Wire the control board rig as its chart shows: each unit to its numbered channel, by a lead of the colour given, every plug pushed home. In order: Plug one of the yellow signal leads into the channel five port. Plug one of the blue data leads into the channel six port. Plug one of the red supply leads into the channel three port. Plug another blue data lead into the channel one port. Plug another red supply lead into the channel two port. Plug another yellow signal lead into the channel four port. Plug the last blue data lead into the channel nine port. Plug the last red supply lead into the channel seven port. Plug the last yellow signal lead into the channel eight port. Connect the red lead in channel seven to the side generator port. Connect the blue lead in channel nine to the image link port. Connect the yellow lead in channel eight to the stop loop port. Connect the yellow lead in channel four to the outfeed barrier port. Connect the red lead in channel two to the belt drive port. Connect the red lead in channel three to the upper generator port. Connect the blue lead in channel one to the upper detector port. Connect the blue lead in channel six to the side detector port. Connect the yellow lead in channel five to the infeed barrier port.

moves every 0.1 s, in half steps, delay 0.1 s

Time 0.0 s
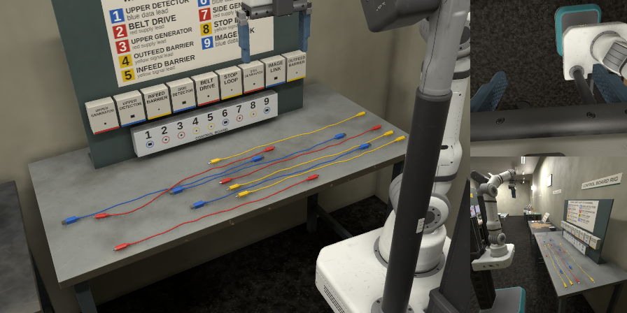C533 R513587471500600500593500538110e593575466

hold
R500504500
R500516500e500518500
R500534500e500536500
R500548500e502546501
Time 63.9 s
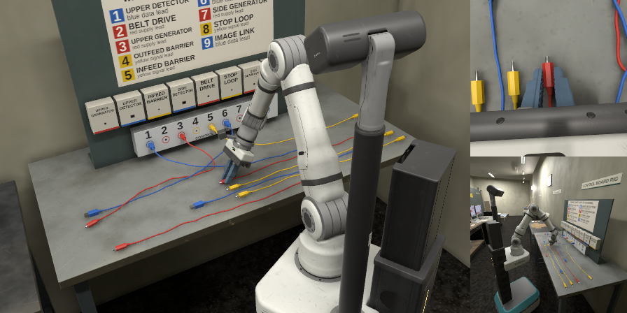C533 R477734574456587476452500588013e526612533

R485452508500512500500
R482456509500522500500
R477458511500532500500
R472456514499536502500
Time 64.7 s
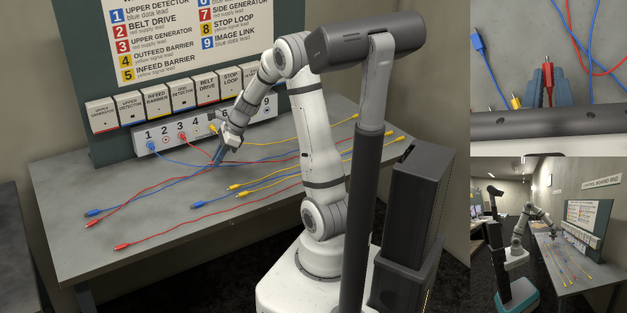C533 R467717578450586493486500599013e529606520

R456478523500538500500
R454482525500538500500
R454488525500538500500
R454492525500538500500
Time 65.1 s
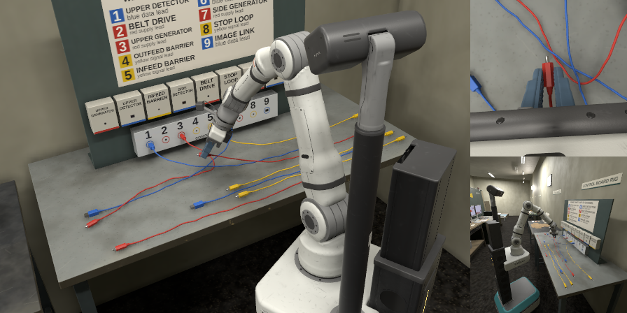C533 R458713583450587507514500599013e527605517

R454494525502538501500
R455498527500540500500
R455500527500540500500
R456500530500540500500
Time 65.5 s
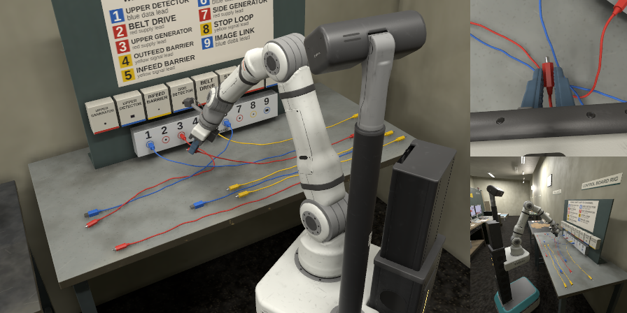C533 R449712588454587520540500592013e522606517

R458502530502538501500
R460504531499538502500
R461508533499540502500
R463510536500540500500
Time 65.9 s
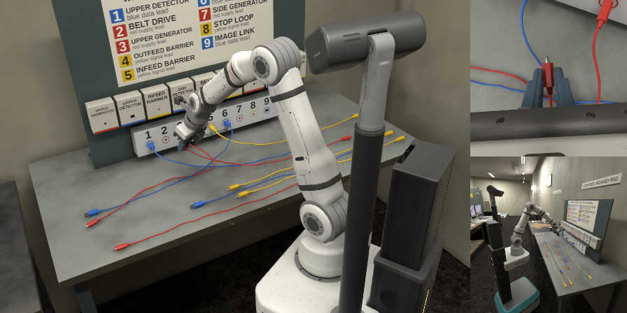C533 R440712594461586532563500577013e515609520

R467514535500540500500
R471514537500538500500
R473516537502532501500
R477518539502526501500
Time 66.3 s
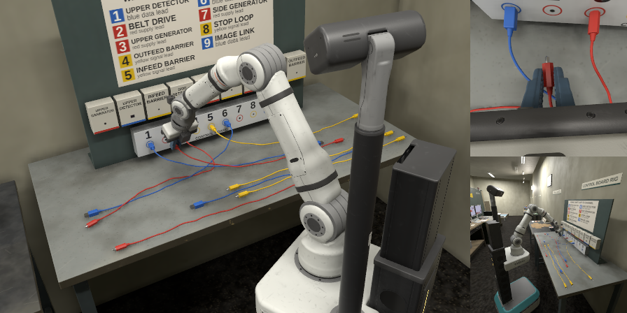C533 R433715602471587541582500557013e507615524

R480520535
R484520530500506500500
R489512520
hold
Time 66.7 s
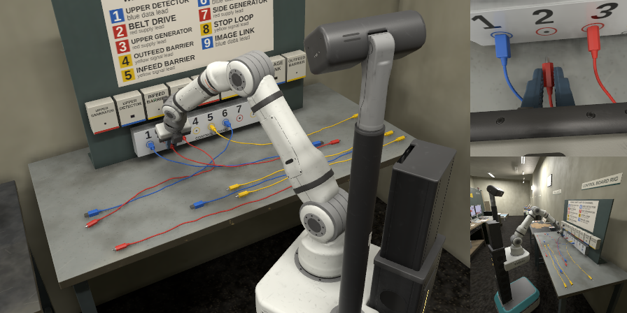C533 R428719609476586545588500547013e501620529

hold
hold
hold
R499500502
R498500506
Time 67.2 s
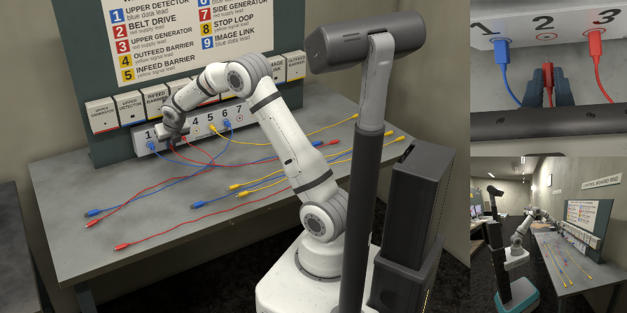C533 R428719610476586545589500546013e500621530

R496500511
R496500511
R496500511
R496500511
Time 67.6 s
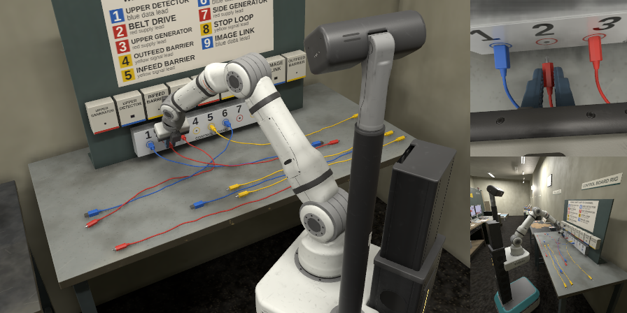C533 R427719612476586545589500546013e499622531

R496500511
R497500509
R497498509
R494498511
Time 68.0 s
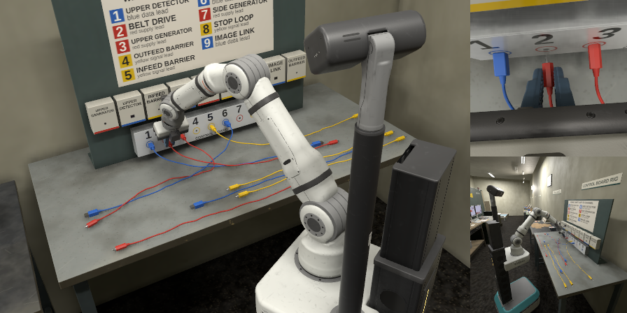C533 R426719614477586545589500546013e499623532

R494500511
R494500511
R494500511
R494498511
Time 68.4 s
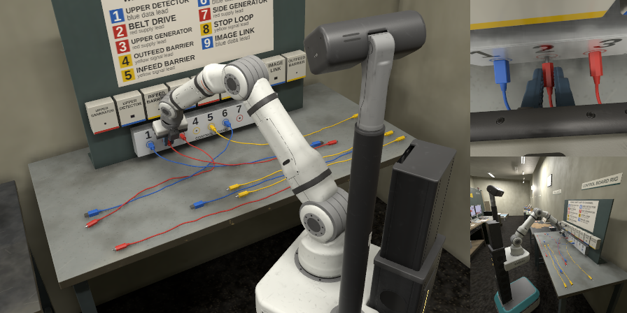C533 R425719616477586545589500546013e498625533

R494498513
R493500515
R492500516
R492500518
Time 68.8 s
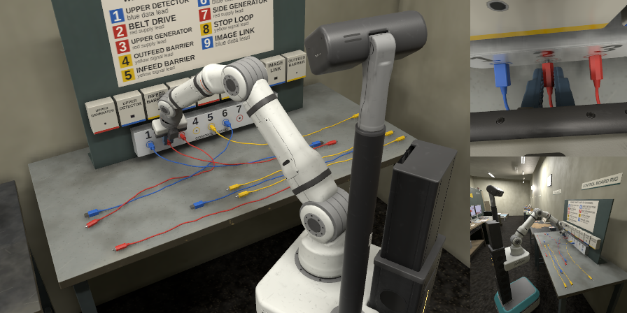C533 R424719617477587544589500546013e497626534

hold
hold
R499500504
R501500498
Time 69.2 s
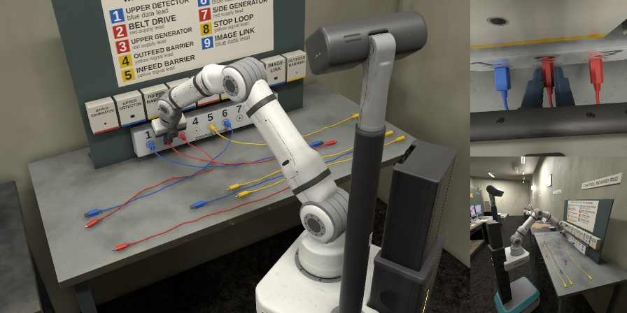C533 R424719618477587544589500546013e497627535

hold
R503498499
hold
hold
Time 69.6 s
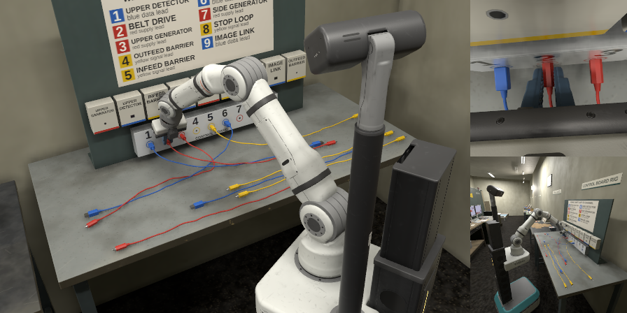C533 R424719618476586545589500546013e497626534

R503498499500500500511
hold
hold
R501498498
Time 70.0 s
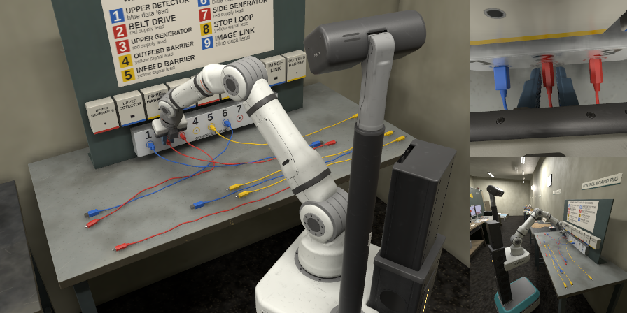C533 R424719618476586545588500547023e497626534

hold
hold
R502490494
R508476484
R517462468
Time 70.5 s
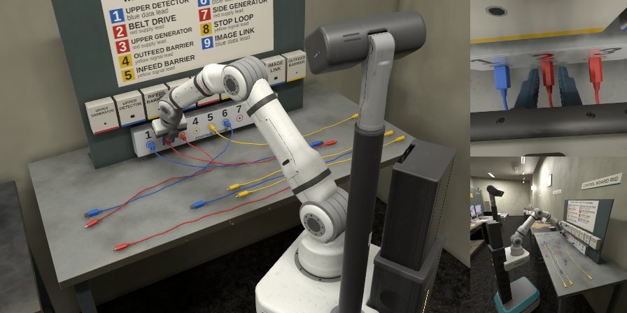C533 R424719617476586545588500547024e498625534

R527456452
R533458439500494500500
R537468434500484500500
R540480437500474500497
